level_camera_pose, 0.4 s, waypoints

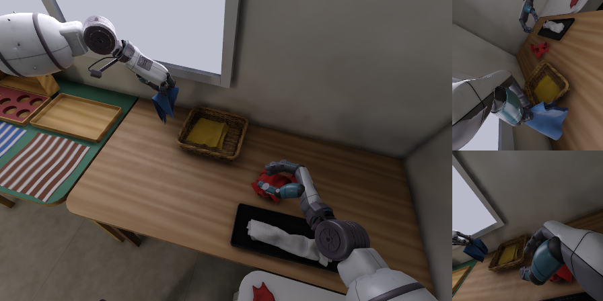R 164 577 317, -75 52 42, 49 0 87, 37, tips 21 29 153, 30 87 154, 6 86 154. L -194 549 649, 11 91 39, -96 0 26, 0, tips 20 -44 154, 30 -62 154, 6 -60 154. Base. Camera 777, 6 81 58, 100 -7 0
R541644329425552542549500587037t500500500i500500500m500500500 L451637412511591539404500526000t500500500i500500500m500500500 B500500500

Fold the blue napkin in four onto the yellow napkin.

L452638413t503481494i499509496m500504498
